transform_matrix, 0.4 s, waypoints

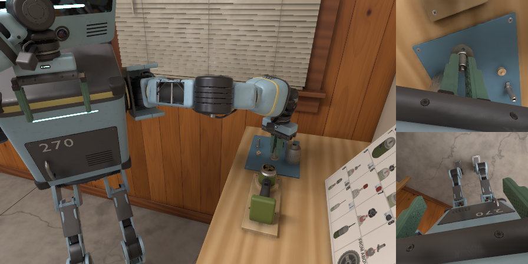R 299 3 371, 0 0 -100, 0 -100 0, 110. L 297 649 88, 0 0 -100, -96 -29 0, 11. Base. Camera 930 72 615, -80 35 -48, 40 92 -1
right matrix: 1.000 0.001 0.003 0.299 0.001 -1.000 -0.002 0.003 0.003 0.002 -1.000 0.371; gripper: 0.110
left matrix: 0.289 -0.957 0.000 0.297 -0.957 -0.289 -0.001 0.649 0.001 0.000 -1.000 0.088; gripper: 0.011
base: 0.000 0.000 0.000

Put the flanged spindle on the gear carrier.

right matrix: 1.000 0.001 0.002 0.299 0.001 -1.000 -0.001 0.002 0.002 0.001 -1.000 0.370
left matrix: 0.242 -0.970 -0.002 0.356 -0.970 -0.242 -0.005 0.584 0.004 0.003 -1.000 0.131; gripper: 0.000
